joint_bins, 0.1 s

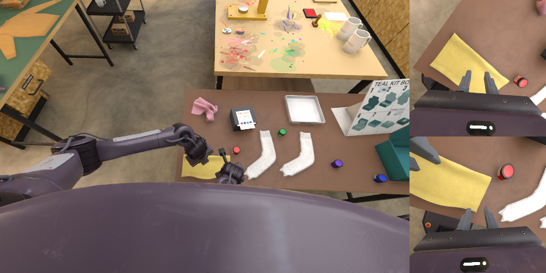R joints -27 -6 -28 101 51 -53 -54, 320 -97 68, 28 -8 -96, 43 -88 20, 30. L joints 39 26 -82 89 -54 -48 -12, 378 28 76, 17 -9 -98, 60 -78 18, 30. Torso joints 916. Base. Camera 116 4 826, 45 2 -89, 5 -100 0

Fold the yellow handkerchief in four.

129 128 130 130 126 121 140 70 133 120 129 119 118 132 123 70 127 128 128 128
